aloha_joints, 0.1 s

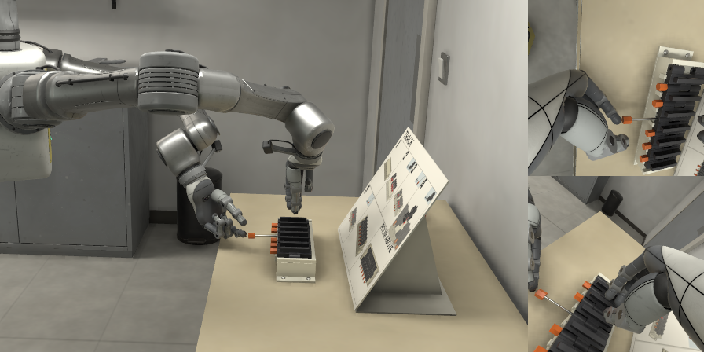R joints 84 84 -92 98 133 -49 -55, 614 -383 108, 0 0 -100, 36 93 0, 11, tips 16 37 134, 26 64 135, 7 64 136, -11 44 71. L joints 87 1 -81 81 -129 57 36, 499 -351 59, 41 -87 -26, -10 -33 94, 9, tips 16 -33 134, 17 -68 135, 7 -48 79, -11 -44 71. Torso joints 701. Base. Camera -52 -1755 645, 38 88 -30, 92 -39 2
[1.514, 0.014, -1.408, 1.421, -2.253, 0.993, 0.626, 0.08, 0.016, -0.033, 0.134, 0.017, -0.068, 0.135, 0.007, -0.048, 0.079, -0.011, -0.044, 0.071, 1.467, 1.460, -1.599, 1.716, 2.313, -0.850, -0.961, 0.10, 0.016, 0.037, 0.134, 0.026, 0.064, 0.135, 0.007, 0.064, 0.136, -0.011, 0.044, 0.071, 0.701, 0.000, 0.000, 0.000]

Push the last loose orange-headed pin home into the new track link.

[1.514, -0.002, -1.402, 1.355, -2.227, 0.966, 0.575, 0.08, 0.016, -0.033, 0.133, 0.017, -0.067, 0.135, 0.007, -0.048, 0.080, -0.011, -0.044, 0.071, 1.467, 1.460, -1.599, 1.716, 2.313, -0.850, -0.961, 0.10, 0.016, 0.037, 0.134, 0.026, 0.063, 0.135, 0.007, 0.064, 0.136, -0.011, 0.044, 0.071, 0.701, 0.000, 0.000, 0.000]
